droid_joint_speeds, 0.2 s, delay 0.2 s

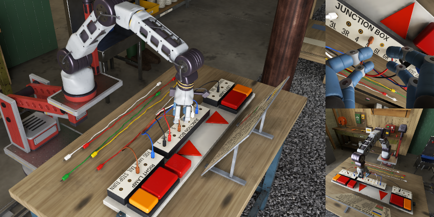R joints 6 38 72 1 77 49, 929 -65 1002, -11 3 -99, 56 -82 -9, 19, tips 18 -18 131, 18 18 131, -18 20 146, -18 -19 147. Torso joints 353. Base. Camera 1449 -960 1807, -45 67 -60, 83 56 1

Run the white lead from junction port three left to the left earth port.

[-0.10, -0.18, 0.40, 0.71, 0.02, -0.97, 0.85, 0.000, 0.000, 0.000, 0.000, 0.000, 0.000, 0.000, 0.000, 0.000, 0.000, 0.000, 0.000, 0.000, 0.000, 0.000, 0.00]
